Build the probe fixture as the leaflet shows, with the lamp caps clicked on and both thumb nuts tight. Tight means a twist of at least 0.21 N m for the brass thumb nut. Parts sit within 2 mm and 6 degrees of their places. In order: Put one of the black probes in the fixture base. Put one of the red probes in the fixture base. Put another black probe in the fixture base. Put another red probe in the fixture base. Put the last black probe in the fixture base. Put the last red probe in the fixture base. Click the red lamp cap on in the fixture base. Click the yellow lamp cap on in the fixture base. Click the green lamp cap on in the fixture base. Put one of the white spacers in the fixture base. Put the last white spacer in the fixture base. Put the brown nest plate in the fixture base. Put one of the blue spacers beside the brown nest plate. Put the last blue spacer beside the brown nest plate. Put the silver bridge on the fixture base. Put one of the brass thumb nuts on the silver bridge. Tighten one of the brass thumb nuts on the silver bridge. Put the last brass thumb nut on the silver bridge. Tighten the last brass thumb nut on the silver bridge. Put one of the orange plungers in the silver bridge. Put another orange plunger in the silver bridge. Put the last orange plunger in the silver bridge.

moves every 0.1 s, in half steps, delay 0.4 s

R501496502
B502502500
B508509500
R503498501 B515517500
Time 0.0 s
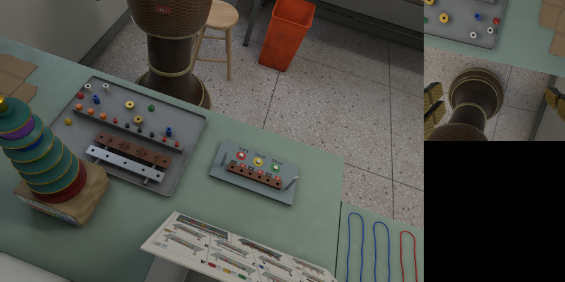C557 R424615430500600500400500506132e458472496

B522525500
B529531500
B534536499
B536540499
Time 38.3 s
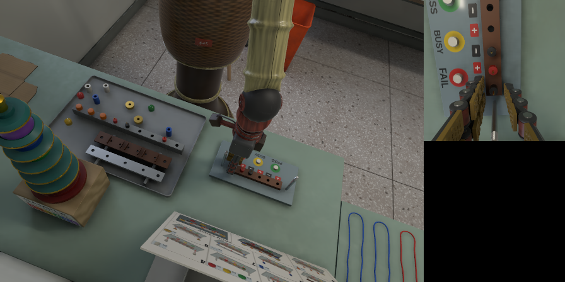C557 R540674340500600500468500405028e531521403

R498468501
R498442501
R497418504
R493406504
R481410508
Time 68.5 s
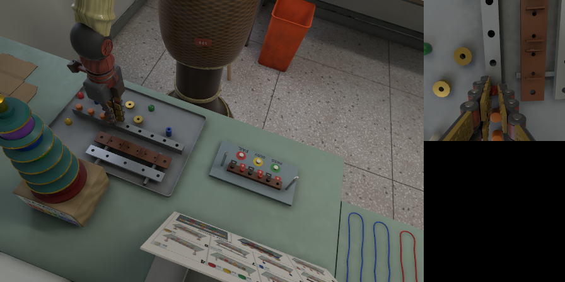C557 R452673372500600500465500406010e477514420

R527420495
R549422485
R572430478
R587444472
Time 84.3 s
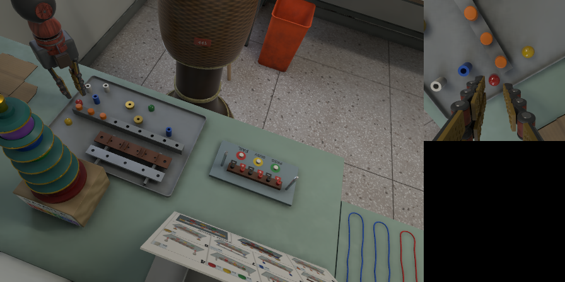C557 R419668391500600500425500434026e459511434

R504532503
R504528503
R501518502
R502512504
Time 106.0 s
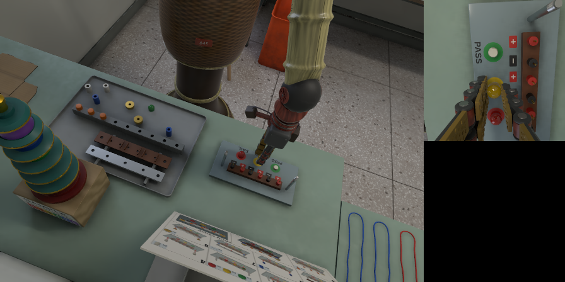C557 R562672347500600500468500405019e544519409

hold
hold
hold
R498498501
R497504504
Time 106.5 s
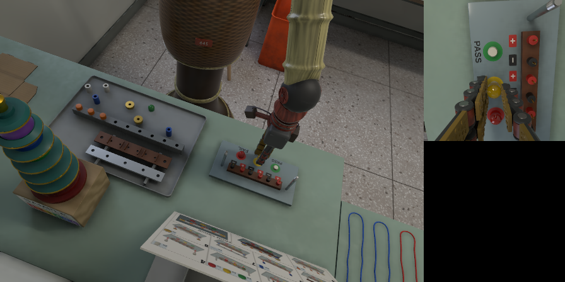C557 R562672347500600500468500405019e544519409

R497508504
R497508504
R496506502
R497508504
R499508503
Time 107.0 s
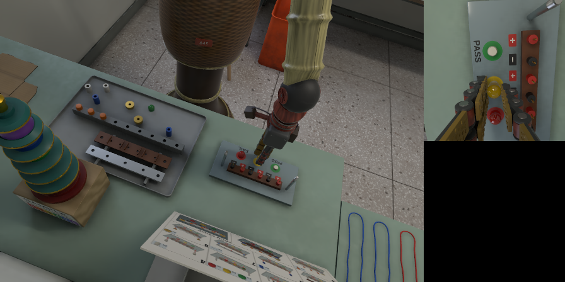C557 R561673347500600500468500405019e543519408

R497508504
R497508504
R497510504
R497514504
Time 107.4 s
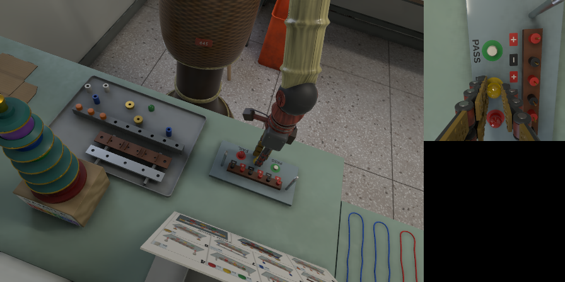C557 R561675347500600500468500405019e544521408

hold
hold
R497506504
R497500504
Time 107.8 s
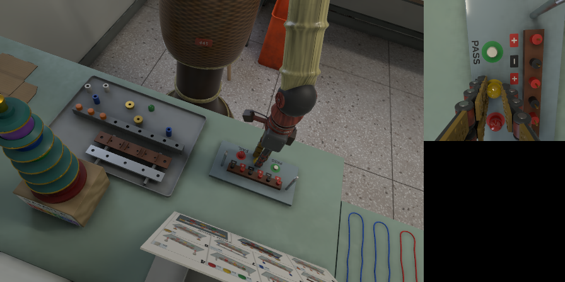C557 R561676347500600500468500405019e544522407

R497496504
R497492504
hold
hold
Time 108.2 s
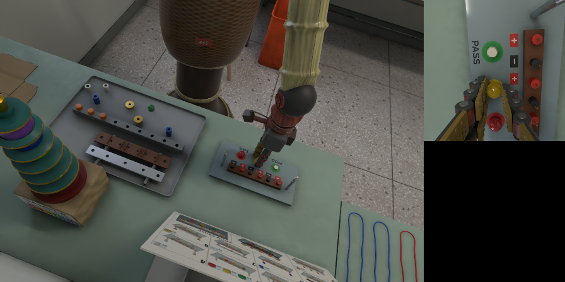C557 R561677347500600500468500405019e544523407

R497494504
hold
hold
hold
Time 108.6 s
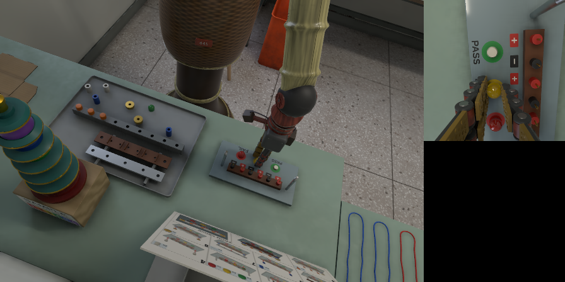C557 R561677347500600500468500405019e544522407

R497494504500500500517
R497492504
R497490504
R497490504501500502500
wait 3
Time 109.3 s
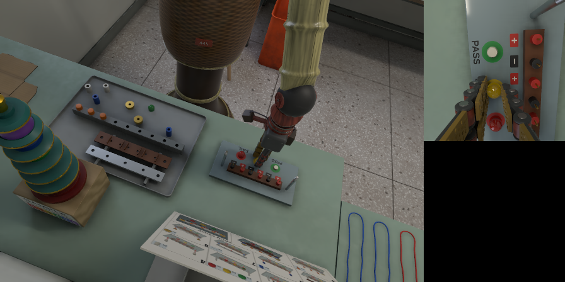C557 R561676347500600500468500405021e544521408

hold
hold
R497494504
R497486504
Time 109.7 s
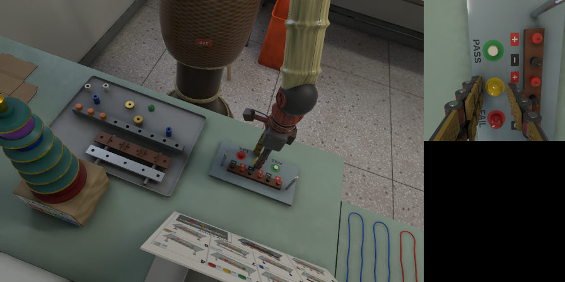C557 R561676348500600500468500405036e544522407

R498468501
R498446501
R495420503
R484406508
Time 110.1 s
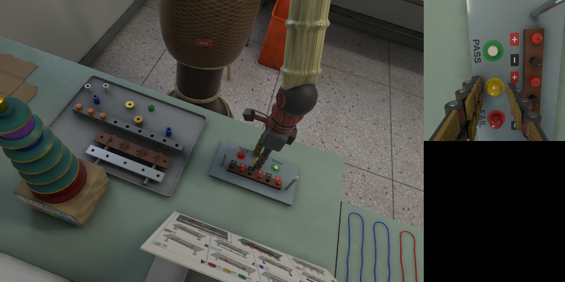C557 R561675348500600500468500405036e544521408

R465408519
R442422528
R420440538502502499500
R409458546
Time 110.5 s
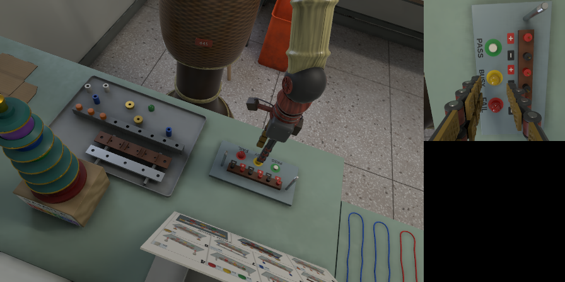C557 R561662348500600500468500405036e542514411

R402474550
R398486551501502502500
R398496552
R398502552501502502500
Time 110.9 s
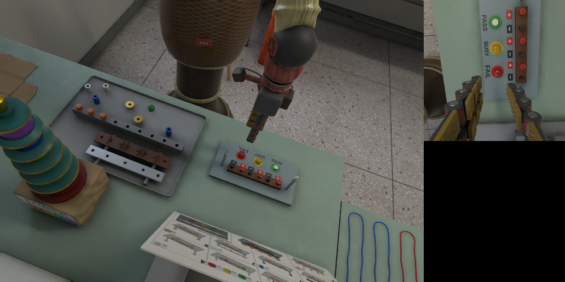C557 R547648355501600500467500406036e534499421

R398504551
R397506550501502502500
R398510551
R398514551501502502500
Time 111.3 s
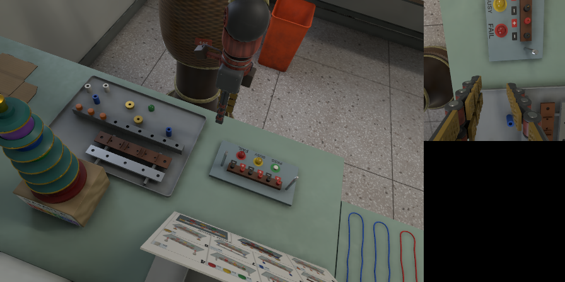C557 R523646367501600500466500406036e520491429

R398518551
R402526550
R405536548501502502500
R414548543
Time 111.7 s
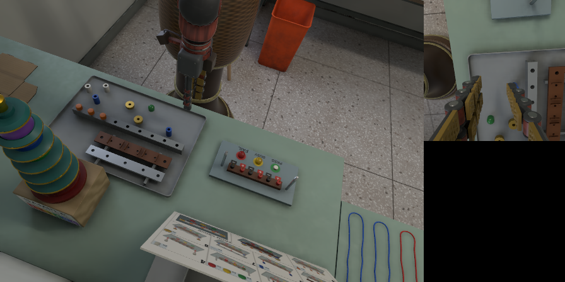C557 R504647377501600500465500406036e512490432

R433560536
R457562525
R479552511
R494536506
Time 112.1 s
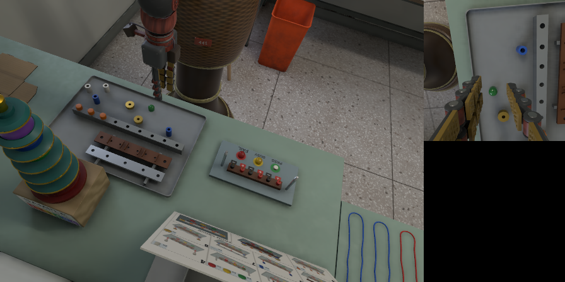C557 R484654387501600500463501407036e499492434

R502516504
R501502502
hold
hold
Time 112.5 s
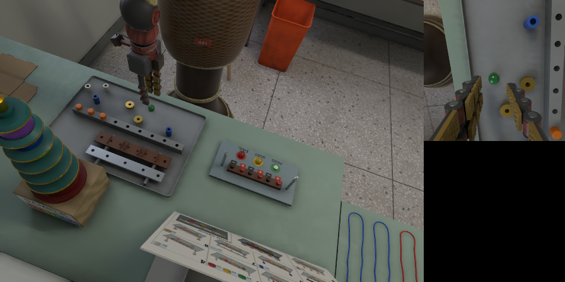C557 R475667391501600501463501407036e491500429

hold
hold
R503498501
R504498503
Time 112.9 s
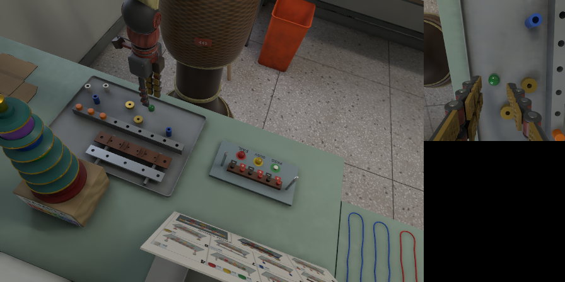C557 R475668391500600500463500407036e490502428

R504498503
hold
hold
R501504502
R501514502
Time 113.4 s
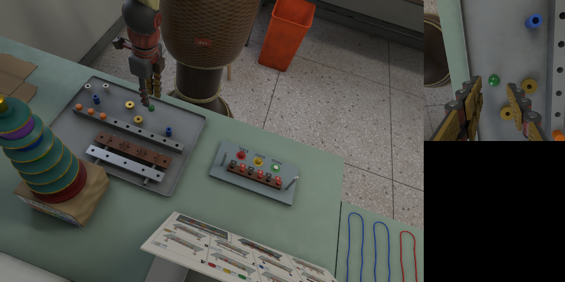C557 R476668391500600500463500407036e490502428

R502524504
R502530504
R501530502
R501526502
R501518502
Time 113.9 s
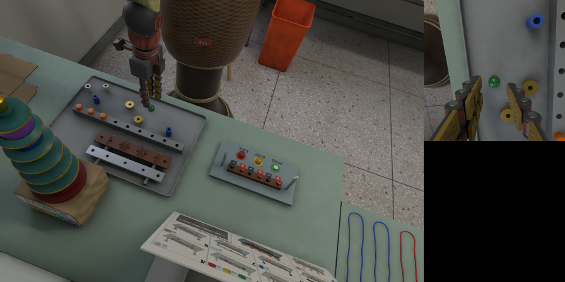C557 R476670391500600501463501407036e490504427

R501512502
hold
R501498502
hold
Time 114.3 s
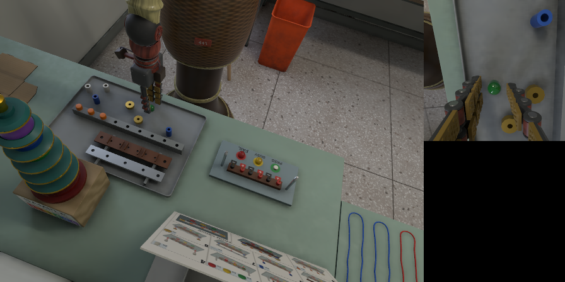C557 R476677391500600501463501407036e489509423

hold
R501498502500500500464
hold
hold
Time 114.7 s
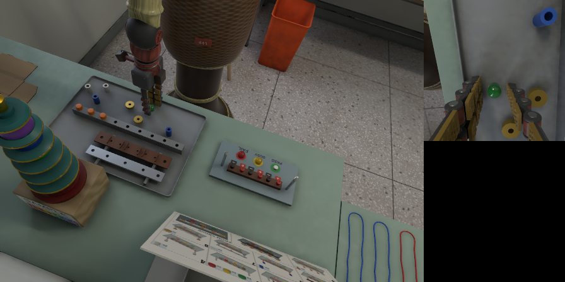C557 R476679391500600501463501407036e488511423

hold
hold
hold
hold
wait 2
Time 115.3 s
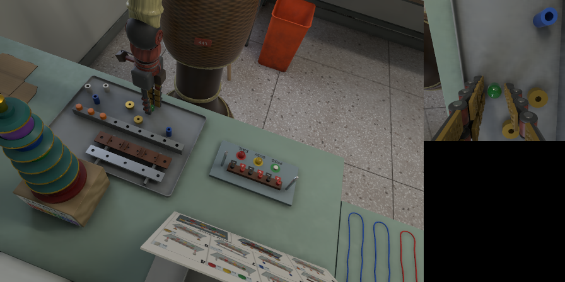C557 R476679391500600501463501407025e488511422

hold
R501476502
R501452502
R504426500
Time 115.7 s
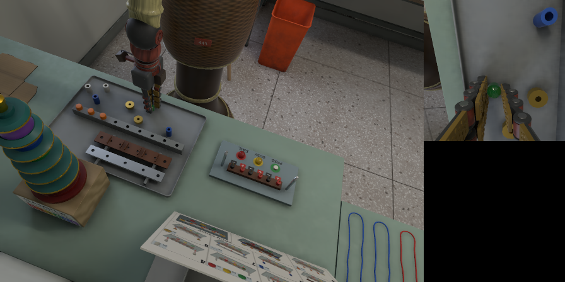C557 R476679391500600501463501407019e488511422

R512414498
R533410485
R555420476
R574434465
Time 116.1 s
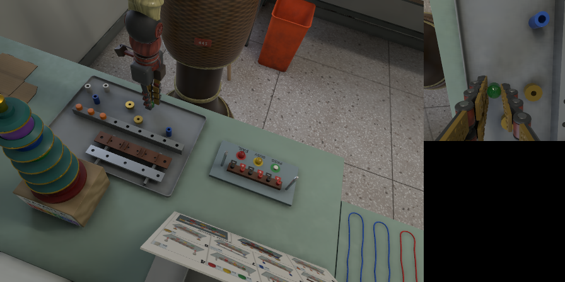C557 R476673391500600500463500407018e489507425

R588448460502498499500
R593460458
R595468457499498498500
R597476456
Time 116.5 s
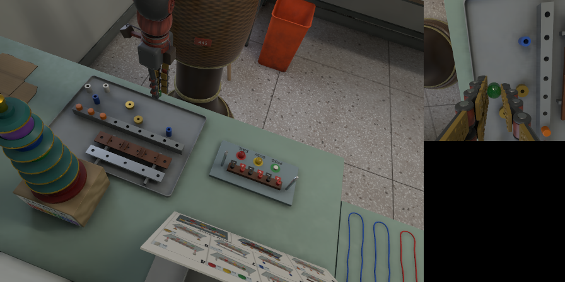C557 R485655387499600500463500407018e497494433

R598480455
R598484455501498497500
R600488454
R599494457499498498500
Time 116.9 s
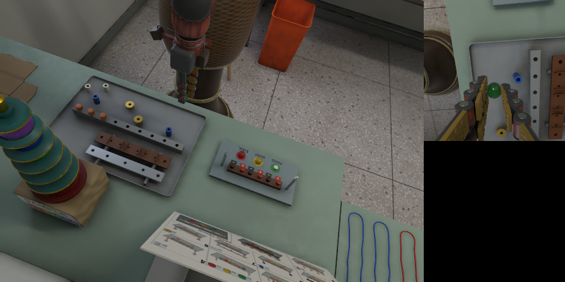C557 R505647377499600500464500407018e510489433

R598494455
R598496455499498498500
R597502456
R597508456
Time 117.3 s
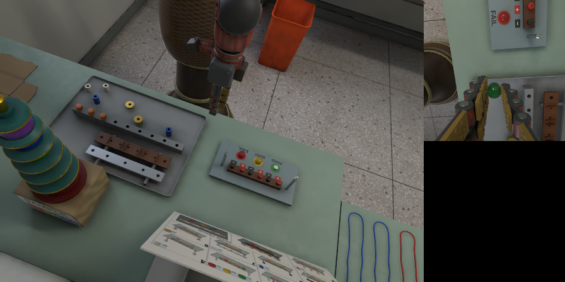C557 R526644367499600501465500406018e521491430

R597514456498498496500
R595524457
R589536460
R577554466499498498500
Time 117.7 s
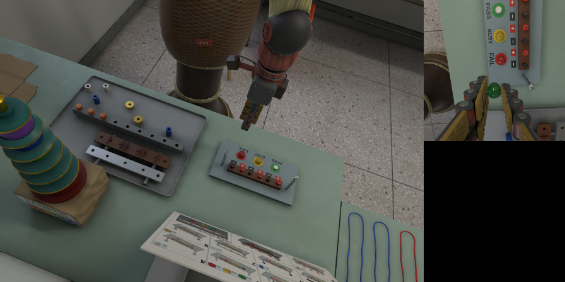C557 R547645356499600501466500406018e532495424

R562568472
R537580485
R517580493
R503564501
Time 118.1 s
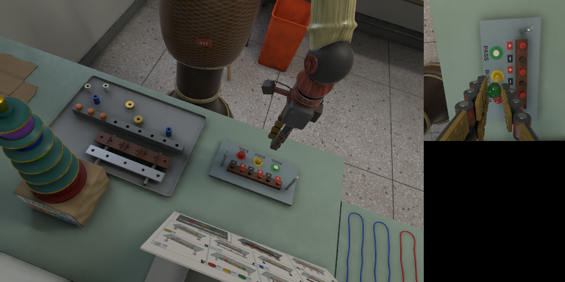C557 R568651346499600501467500406018e543505417

R497544504
R497522504
hold
hold
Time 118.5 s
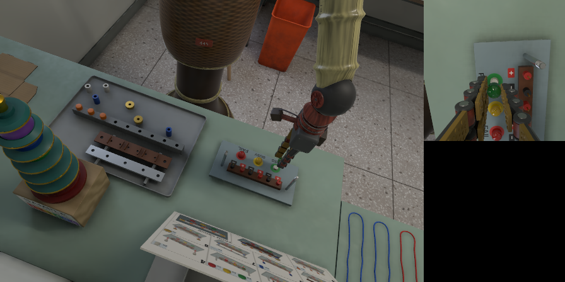C557 R575668343499600501468501405018e550519409

hold
hold
hold
R495496503
hold
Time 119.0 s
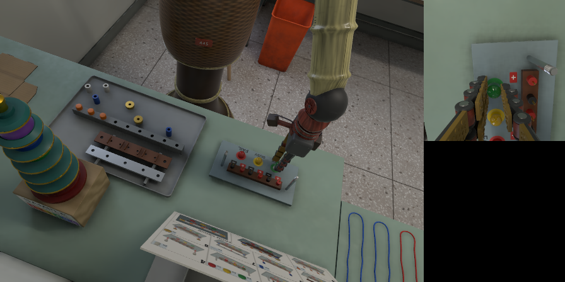C557 R575673343500600500468500405018e551524408

hold
hold
hold
R496500502
R496504505
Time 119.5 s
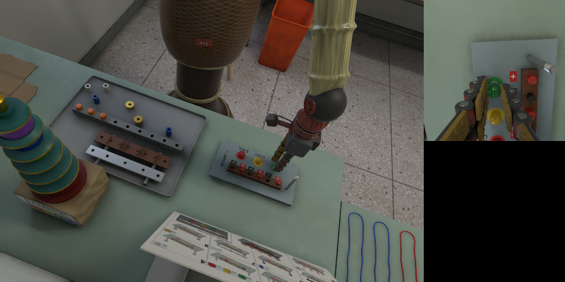C557 R575673343500600500468500405018e551523407

R496508505
R497508504
R499506503
R499506503
R497508504
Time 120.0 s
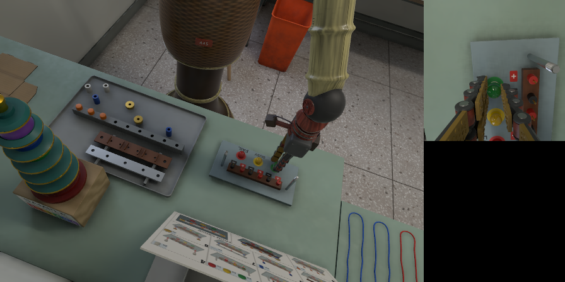C557 R574674343500600500468500405018e551524407

R497508504
R497512504
R497514504
hold
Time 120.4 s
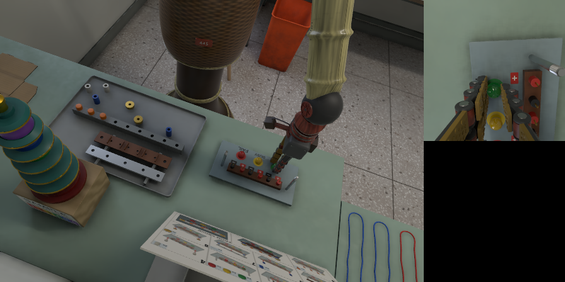C557 R574676343500600500468500405018e551526407

hold
R497506504
R497500504
R497496504
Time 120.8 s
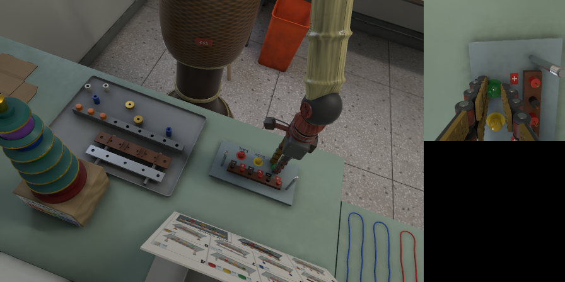C557 R574677343500600500468500405018e551527406

R497492504
R497490504
hold
hold
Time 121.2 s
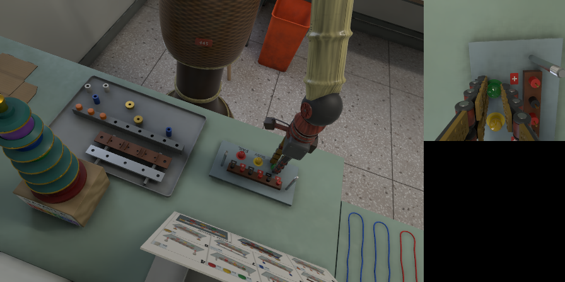C557 R574677343500600500468500405018e551527406

R497494504
hold
hold
hold
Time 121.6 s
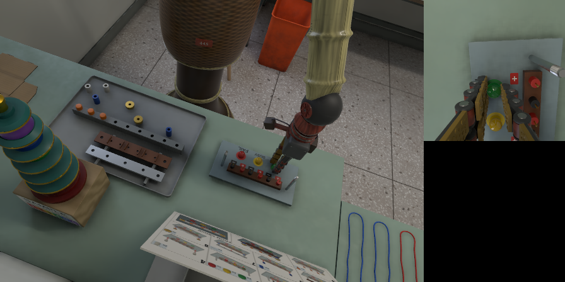C557 R574677343500600500468500405018e551526407

R497494504500500500516
R497492504
R497490504
hold
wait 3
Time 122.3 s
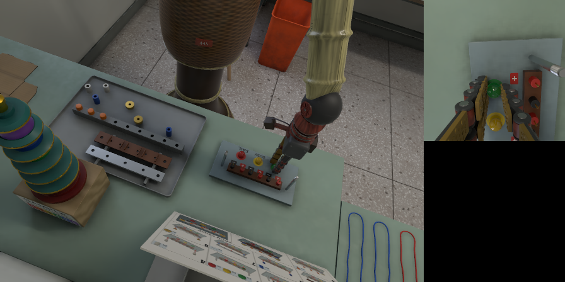C557 R574677343500600499468499405018e551526407

hold
hold
hold
R499494503
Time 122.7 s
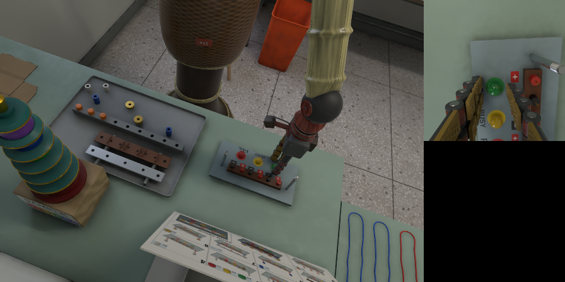C557 R574676343500600500468500405035e551525407

R499494503
R499486503
R496470502
R496446502
R493424504502502499500
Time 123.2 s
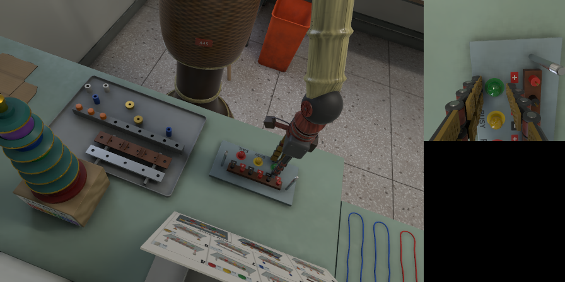C557 R574676343500600500468500405035e551525407

R484410508502506499500
R465412516500510500500
R444424527501512502500
R424442536503514501500
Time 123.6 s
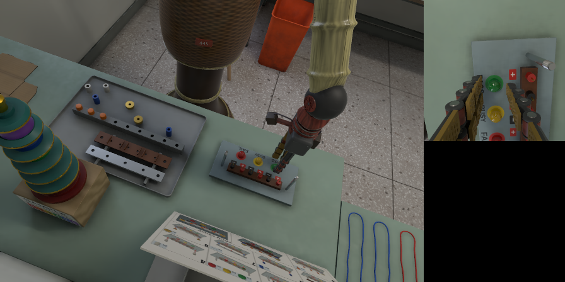C557 R574670343500600500468500405035e550521409

R411456540502516499500
R403470544500518500500
R402478545501518502500
R402486545501518502500
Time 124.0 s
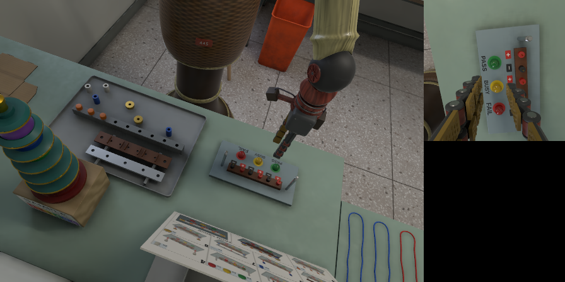C557 R567652346500600500462500408035e544506416

R400492546501518502500
R400496546501518502500
R400498546503518501500
R400502546501520502500
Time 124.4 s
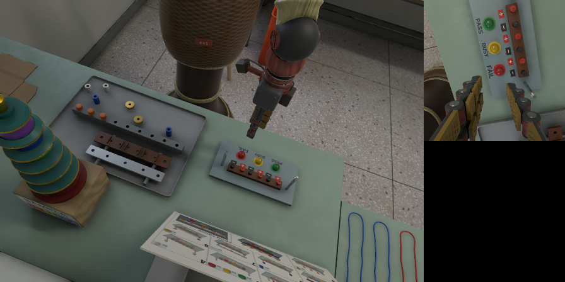C557 R547645356501600499450500413035e533496423

R400502546501520502500
R403504547501520502500
R402504545501520502500
R400504546501520502500
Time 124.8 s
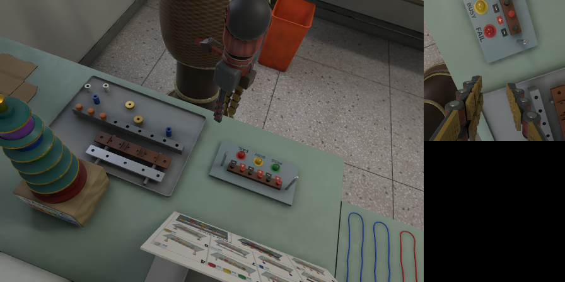C557 R526645366501600500439500421035e522491429

R399504544501520502500
R401506548501520502500
R402504545501520502500
R402504545501518502500
